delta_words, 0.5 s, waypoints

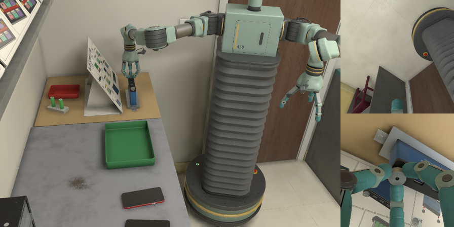R -188 812 1624, 0 100 0, 18 0 -98, 16, tips 0 -16 146, 14 7 147, -15 8 146. L 548 670 1106, 0 100 0, -99 0 15, 142, tips 0 82 147, 71 -41 147, -71 -41 147. Base. Camera 929, 2 54 84, 100 -3 0

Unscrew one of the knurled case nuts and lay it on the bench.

R near 1 ccw 72 close 14t500508496i490494495m511495494 L right 1 tipaway 0 B500500500
